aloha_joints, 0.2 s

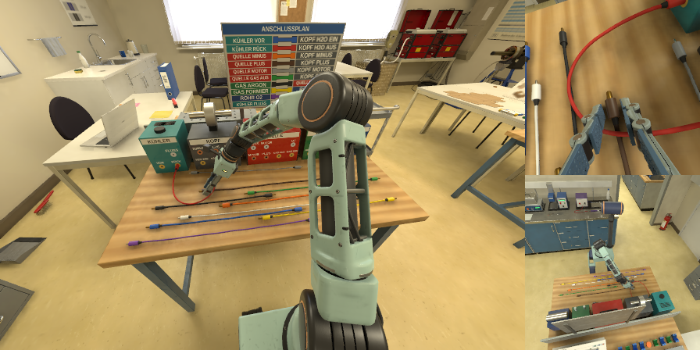R joints 14 40 36 96 18 42 -88, 544 271 25, 2 58 -82, 100 -2 0, 28. Torso joints 252. Base. Head -9 41. Camera 3 122 547, 74 -11 -66, -15 -99 0
[0.242, 0.694, 0.632, 1.674, 0.310, 0.726, -1.531, 0.20, 0.252, 0.000, 0.000, 0.000, -0.151, 0.720]

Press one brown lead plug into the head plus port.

[0.243, 0.694, 0.632, 1.674, 0.310, 0.727, -1.532, 0.20, 0.252, 0.000, 0.000, 0.000, -0.148, 0.720]
